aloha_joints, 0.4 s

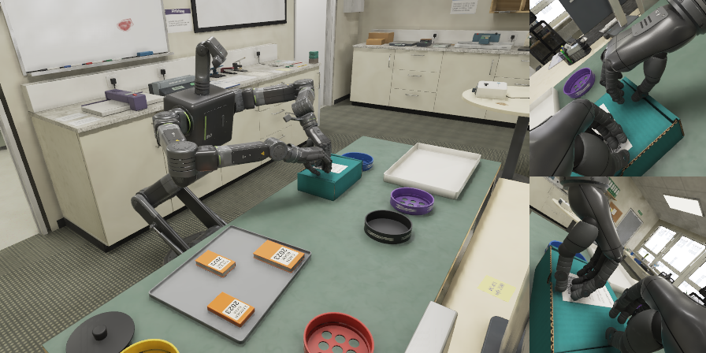R joints 98 39 -91 94 83 -22 6, 620 -24 94, 29 38 -88, 54 70 48, 12, tips 15 34 124, 21 61 126, 4 61 125, -12 62 121, -28 64 109. L joints 109 33 -94 101 69 -62 60, 566 43 88, -3 -11 -99, -95 30 -1, 8, tips 15 -36 124, 21 -59 125, 4 -58 125, -13 -58 122, -27 -61 109. Torso joints 172. Base. Camera 1101 -1139 654, -49 75 -43, 85 53 -3
[1.901, 0.573, -1.646, 1.768, 1.207, -1.080, 1.053, 0.08, 0.015, -0.036, 0.124, 0.021, -0.059, 0.125, 0.004, -0.058, 0.125, -0.013, -0.058, 0.122, -0.027, -0.061, 0.109, 1.707, 0.685, -1.588, 1.638, 1.442, -0.386, 0.103, 0.13, 0.015, 0.034, 0.124, 0.021, 0.061, 0.126, 0.004, 0.061, 0.125, -0.012, 0.062, 0.121, -0.028, 0.064, 0.109, 0.172, 0.000, 0.000, 0.000]

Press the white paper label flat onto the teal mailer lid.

[1.948, 0.778, -1.611, 1.893, 1.247, -0.980, 0.893, 0.15, 0.015, -0.031, 0.124, 0.021, -0.063, 0.125, 0.004, -0.063, 0.126, -0.013, -0.064, 0.122, -0.027, -0.066, 0.110, 1.795, 0.800, -1.583, 1.775, 1.316, -0.436, 0.310, 0.38, 0.012, 0.014, 0.125, 0.021, 0.066, 0.126, 0.004, 0.066, 0.125, -0.012, 0.066, 0.121, -0.028, 0.068, 0.109, 0.172, 0.000, 0.000, 0.000]
